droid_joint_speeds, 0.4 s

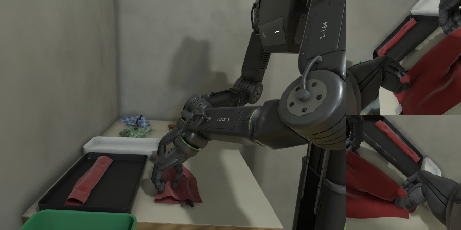R joints 4 13 -47 96 -13 -66 53, 399 -32 25, -6 3 -100, 100 1 -6, 23, tips 12 22 105, 17 57 105, 3 57 105, -11 56 102, -23 58 92. L joints 16 38 -64 104 -1 -61 71, 394 129 26, -6 -3 -100, -100 0 6, 19, tips 12 -24 105, 18 -55 105, 4 -55 105, -11 -56 102, -23 -56 92. Torso joints 933. Base. Camera 354 750 373, 5 -97 -24, -100 -6 2

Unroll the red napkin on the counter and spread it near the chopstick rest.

[-0.02, 0.01, 0.00, 0.01, -0.04, 0.04, 0.02, 0.61, -0.001, -0.012, 0.000, 0.000, 0.015, 0.001, 0.000, 0.015, 0.001, 0.000, 0.014, 0.000, 0.000, 0.012, 0.000, -0.02, 0.01, 0.00, 0.02, -0.07, 0.00, 0.03, 0.60, -0.001, 0.018, 0.001, 0.000, -0.016, 0.001, 0.000, -0.018, 0.001, 0.000, -0.018, 0.000, 0.000, -0.019, 0.000, 0.000, 0.000, 0.000, 0.000]
